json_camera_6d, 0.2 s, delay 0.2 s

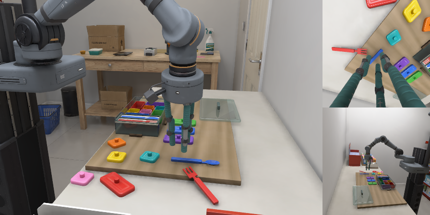R 54 93 723, 2 89 46, -96 -11 26, 33. Base. Camera 409, 0 -95 -33
{"arm": {"position": [0.054, 0.093, 0.723], "rotation": [-0.280, 0.449, -0.848, -0.960, -0.113, 0.257], "gripper": 0.033}, "base": [0.000, 0.000, 0.000]}

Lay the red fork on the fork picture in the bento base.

{"arm": {"position": [0.087, 0.137, 0.644], "rotation": [-0.505, 0.428, -0.750, -0.862, -0.215, 0.458], "gripper": 0.033}, "base": [0.000, 0.000, 0.000]}
